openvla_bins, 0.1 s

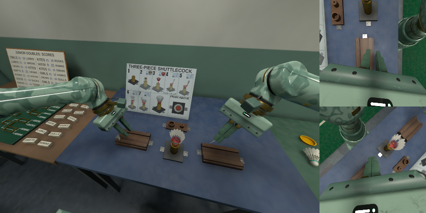R 192 101 345, -46 78 43, -69 -62 37, 0. L -134 102 440, 43 73 53, -41 68 -60, 16. Base. Camera 1352, 0 -75 -66

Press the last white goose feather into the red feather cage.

118 126 129 131 116 120 0 118 131 134 122 120 120 37 128 128 128
